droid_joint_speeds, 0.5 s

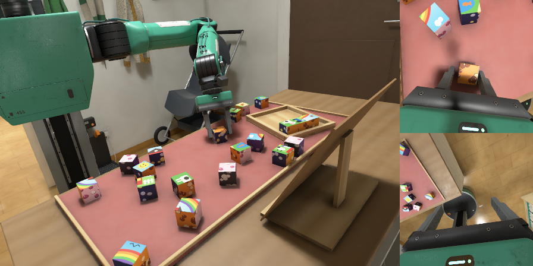R joints 115 45 -89 107 -67 102 -115, 515 -199 330, 0 0 -100, 0 -100 0, 110. L joints 99 103 -117 132 68 -56 19, 400 453 36, 38 -10 -92, -27 -96 0, 52. Torso joints 589. Base. Camera 1077 73 385, -83 38 -41, 46 88 -11

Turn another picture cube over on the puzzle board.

[0.00, 0.00, 0.00, 0.01, 0.00, 0.00, 0.01, 0.00, -0.02, -0.42, 0.14, -0.25, 0.41, -0.67, 0.07, 0.53, 0.000, 0.000, 0.000, 0.000]
